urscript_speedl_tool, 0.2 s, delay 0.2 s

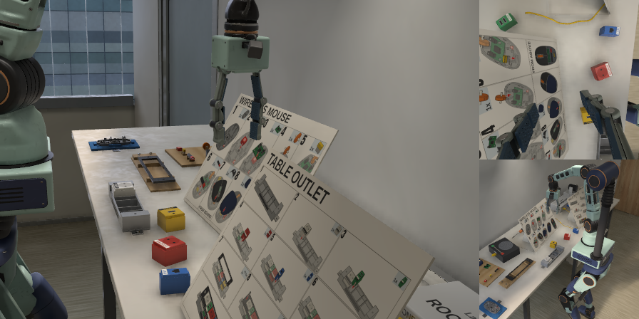R 4 258 1104, 0 100 0, -83 0 -55, 72. Base. Camera 502, 1 27 96, 100 -3 0

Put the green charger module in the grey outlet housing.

speedl(in_tool([0.252, -0.052, -0.085, -0.03, 0.00, -0.17]), a=5)
rq_move(122)
set_base([0.000, 0.000, 0.00])
